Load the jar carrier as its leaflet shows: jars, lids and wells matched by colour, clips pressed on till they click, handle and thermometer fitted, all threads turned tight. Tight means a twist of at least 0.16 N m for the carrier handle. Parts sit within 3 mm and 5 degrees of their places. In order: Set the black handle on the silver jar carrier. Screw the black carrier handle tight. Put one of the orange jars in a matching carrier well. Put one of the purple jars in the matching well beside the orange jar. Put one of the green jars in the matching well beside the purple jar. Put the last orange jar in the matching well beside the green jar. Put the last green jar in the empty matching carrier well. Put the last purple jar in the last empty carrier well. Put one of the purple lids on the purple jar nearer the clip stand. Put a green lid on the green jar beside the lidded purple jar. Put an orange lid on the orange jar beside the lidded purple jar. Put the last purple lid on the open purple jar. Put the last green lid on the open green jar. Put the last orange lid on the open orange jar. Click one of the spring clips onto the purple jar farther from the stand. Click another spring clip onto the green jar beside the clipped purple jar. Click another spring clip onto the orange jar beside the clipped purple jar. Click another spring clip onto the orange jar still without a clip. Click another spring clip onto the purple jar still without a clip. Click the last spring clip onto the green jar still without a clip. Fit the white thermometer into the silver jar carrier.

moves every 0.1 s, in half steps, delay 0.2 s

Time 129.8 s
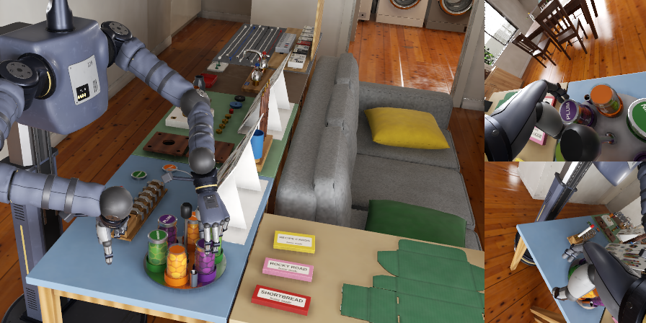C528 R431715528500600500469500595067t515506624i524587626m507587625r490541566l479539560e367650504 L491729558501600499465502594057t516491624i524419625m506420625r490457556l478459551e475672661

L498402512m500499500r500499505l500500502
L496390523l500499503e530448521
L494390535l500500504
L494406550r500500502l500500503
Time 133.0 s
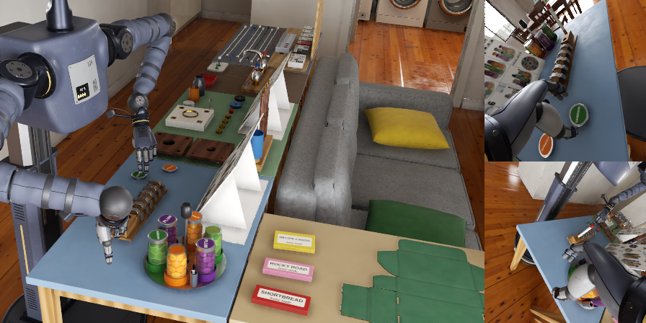C528 R431715528500600500469500595067t515506624i524587626m507587625r490541566l479539560e367650504 L426746689501600497467503594067t515494624i524412625m506413625r490460566l479461559e437641766

hold
L499518498500498500500t500497500i499503500m500502500
L496534495t500495500i499506500m500505500
L497538497t500495500
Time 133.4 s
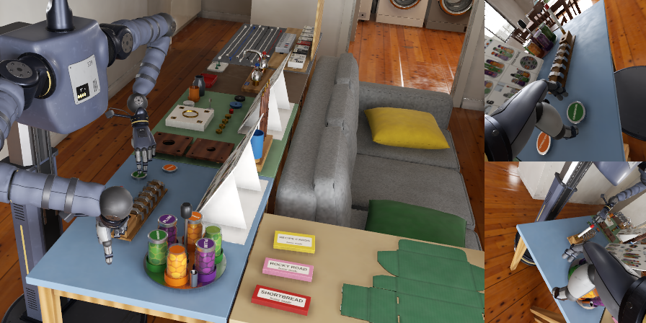C528 R431715528500600500469500595067t515506624i524587626m507587625r490541566l479539560e367650504 L425748690501600497466503594066t515494624i524413625m506413625r490460566l479461559e437642766

L500532500t500495500i500505500m500505500
L500518500t500495500i500505500m500505500
Li500505500m500505500
Lt500495500i500505500m500505500
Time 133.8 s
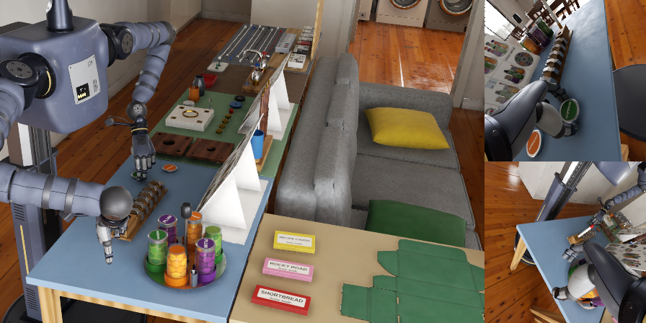C528 R431715528500600500469500595067t515506624i524587626m507587625r490541566l479539560e367650504 L425754689501600497466503594056t515489624i523419625m506419625r490460566l479461559e437648766

L502504499t501495500i500505500m500505500
Lt501500500i501500500m500505500
Li500499500m500502500
L502500499t501493500i500503500
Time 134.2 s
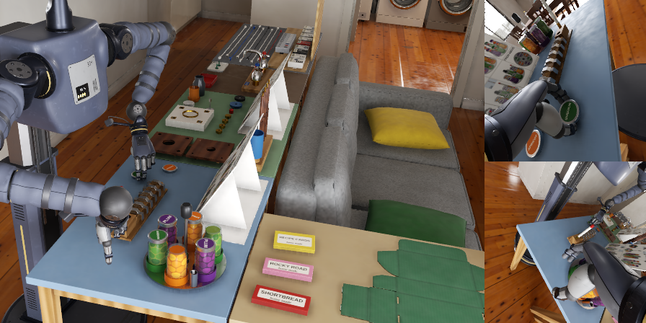C528 R431715528500600500469500595067t515506624i524587626m507587625r490541566l479539560e367650504 L425754689501600498466502594049t514488624i524424625m506424625r490460566l479461559e437649766

L504484499t501486499i499506499m500504499r500500497l500500498
L512464491t501482498i499508499m500507498
L536442471500498500500i499508499r500500497l501500497
L563430452t501483498i499510499m500509498r500500497
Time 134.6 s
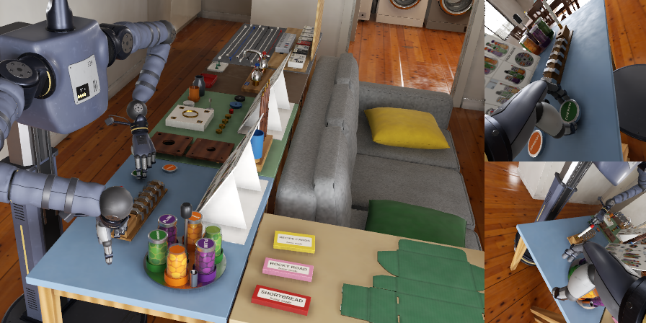C528 R431715528500600500469500595067t515506624i524587626m507587625r490541566l479539560e367650504 L425752689501600498466502594048t515487624i524424625m506425625r490460564l479461558e437648766

L576430442500498500500l501499498
L579438439r500500497l500500498
L583442437500496500500
L584444435r500500497l500500498
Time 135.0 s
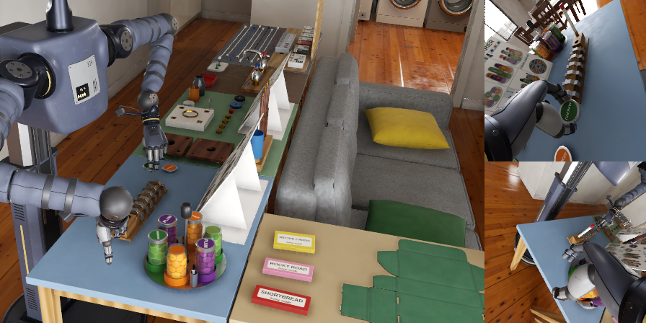C528 R431715528500600500469500595067t515506624i524587626m507587625r490541566l479539560e367650504 L439738679501600498465502594047t515487624i524425626m507426625r490460561l479460555e438641766

L584444430498498501500e536536477
L587444425498498501500t500482498r500499498l500499498e553540464
L586442417500496500500e565548453
L581440410
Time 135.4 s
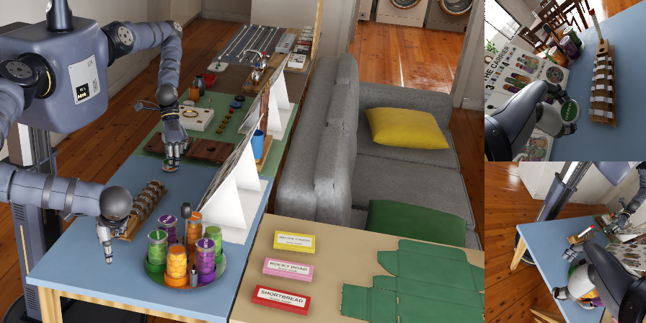C528 R431715528500600500469500595067t515506624i524587626m507587625r490541566l479539560e367650504 L458725664501600497463503593047t515487624i524425626m507426625r490460558l479460553e443646763

L573440407r499499499l500499499
L567440403499496498500
L560438397
L552438391499496498500t502482497r500499499l500499499
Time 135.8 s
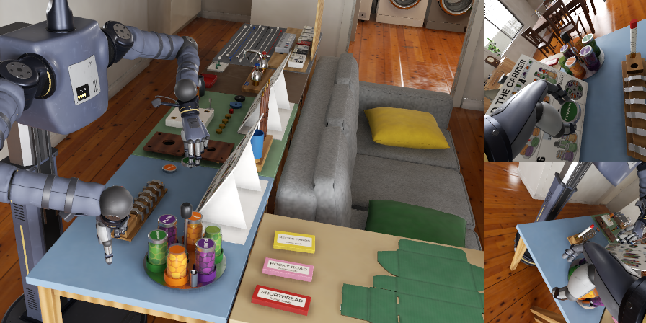C528 R431715528500600500469500595067t515506624i524587626m507587625r490541566l479539560e367650504 L475713644501600498461502592047t514487625i524425626m507426625r490459557l478459552e459657750

L544440388
L536442385500496500500e564498378
L529446383e554490376
L526454380e542488372
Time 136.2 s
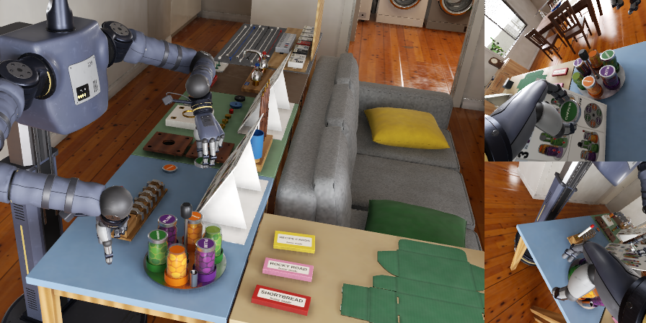C528 R431715528500600500469500595067t515506624i524587626m507587625r490541566l479539560e367650504 L486699620501600498459502591046t514487624i524425626m507426625r490458556l478458551e475662727

L522476382497498499500e527494378
L522506386497496499500e513502390
L519542400
L517576422499498498500
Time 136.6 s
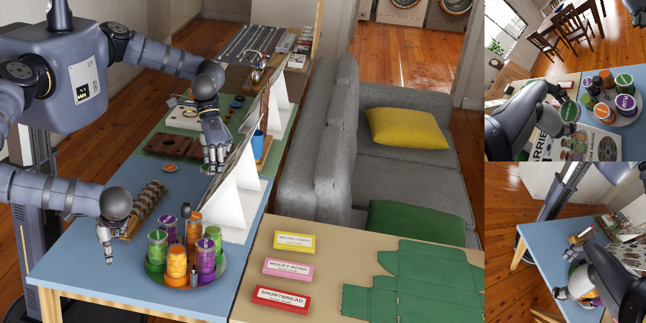C528 R431715528500600500469500595067t515506624i524587626m507587625r490541566l479539560e367650504 L492693591500600498457502590046t514487624i524425626m507426625r490458556l478458551e485660693

L512604448499498498500
L506618472
L502608488
L501578497
